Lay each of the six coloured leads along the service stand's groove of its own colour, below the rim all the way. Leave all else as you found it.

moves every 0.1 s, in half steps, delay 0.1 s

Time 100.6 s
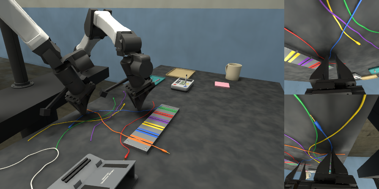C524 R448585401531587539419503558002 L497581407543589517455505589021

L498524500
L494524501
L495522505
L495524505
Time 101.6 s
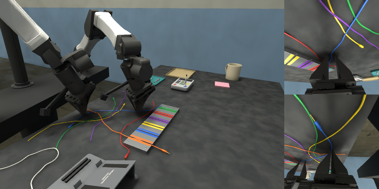C524 R448585401531587539419503558002 L497584406544589515455507589019

L493544503503502504497
hold
L495544505503500504497
hold
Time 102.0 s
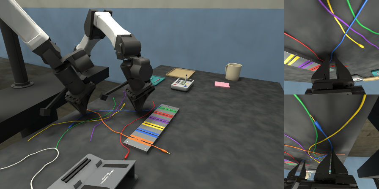C524 R448585401531587539419503558002 L497583406544589515456507589016

L495544505503500504497
hold
L494544503503500504497
hold
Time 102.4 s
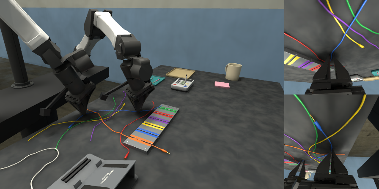C524 R448585401531587539419503558002 L498583406544589515456507589010

L494544503503500504497
hold
hold
hold
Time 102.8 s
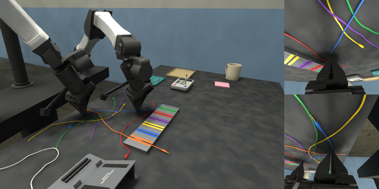C524 R448585401531587539419503558002 L498584406544588515456507589000

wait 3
R497508496498500502500 L498524498500500502500
R498498498500500500500 L499504494498498500500
R492494502498502500500 L496494491496494501500
R484492501498506500500 L488486488494490501500
R474488505500512498500 L472482483491482504500
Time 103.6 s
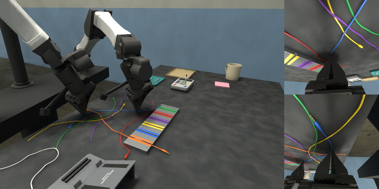C524 R447585401531587538420503559002 L497583406543589516454507588000

R467484510502518498500 L456484482489476508500
R464484515501522496500 L446488486490470510500
R464488513501522496500 L445492488492470510500
R469492510502518498500 L453490491493476507500
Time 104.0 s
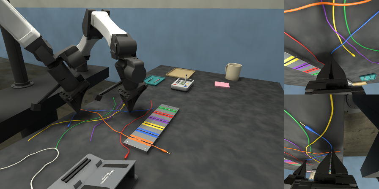C524 R441583403536587534427504568002 L488583404535592519439507579000

R481494506502512498500 L466488494495484505500
R491496504502508498500 L479486498496490503500
L489490498
L494490499
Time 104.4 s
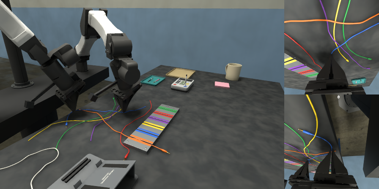C524 R437582404538587531433503574002 L483583403530593520431507572000

hold
hold
hold
hold
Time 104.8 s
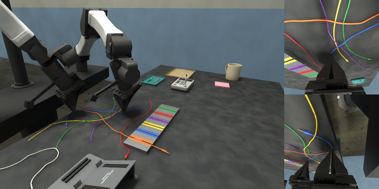C524 R437582404538587532433503574002 L483583403530593520431507572000

hold
hold
hold
hold
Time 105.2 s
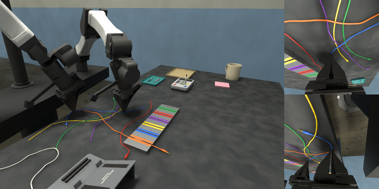C524 R437582404538587532433503574002 L483583403530593520431507572000

R507488503 L498476492496502499500
R511478504501504496500 L504458487495504495500
R516468499501512496500 L511438482492508491500
R523464493504520497500 L521422473489514488500
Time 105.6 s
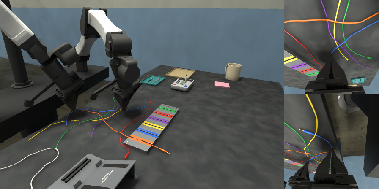C524 R437582404539587531433503574002 L483581403531593519431508572000

R530468488504534499500 L542410455482524479500
R542476477504550501500 L559410438474534472500
R555482469506564501500 L567430426470544469500
R567490467507572503500 L572458421465548468500
